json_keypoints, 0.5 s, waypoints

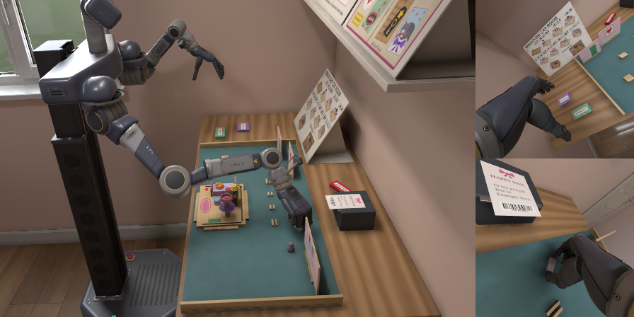R 665 -354 827, 0 0 -100, 63 -77 0, 17, tips 15 24 124, 15 69 125, 7 44 73, -10 40 65, -21 39 58. L 367 368 1090, 0 0 -100, -100 0 0, 96, tips 15 12 123, 21 -106 124, 4 -106 125, -13 -107 122, -28 -104 102. Base. Camera 479 -1437 1697, 0 87 -49, 100 -2 -4
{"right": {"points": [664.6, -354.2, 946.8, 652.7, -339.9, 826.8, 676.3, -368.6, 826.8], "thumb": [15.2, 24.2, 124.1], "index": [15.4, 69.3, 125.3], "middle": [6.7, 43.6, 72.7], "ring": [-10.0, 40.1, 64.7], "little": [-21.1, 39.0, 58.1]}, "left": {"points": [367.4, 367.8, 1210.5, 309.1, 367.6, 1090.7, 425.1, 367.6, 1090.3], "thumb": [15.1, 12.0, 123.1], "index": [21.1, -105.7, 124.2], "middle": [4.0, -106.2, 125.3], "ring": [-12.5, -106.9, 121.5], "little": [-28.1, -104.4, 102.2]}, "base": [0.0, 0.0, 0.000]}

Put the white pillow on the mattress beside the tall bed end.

{"right": {"points": [664.1, -354.1, 966.5, 657.0, -345.2, 846.5, 671.0, -362.4, 846.5], "thumb": [15.7, 30.2, 122.9], "index": [16.3, 62.7, 124.0], "middle": [6.7, 43.6, 68.7], "ring": [-10.0, 40.1, 60.7], "little": [-21.2, 40.0, 54.6]}, "left": {"points": [367.5, 367.5, 1210.6, 309.2, 367.2, 1090.8, 425.2, 367.3, 1090.5]}, "base": [-0.1, 0.1, 0.000]}
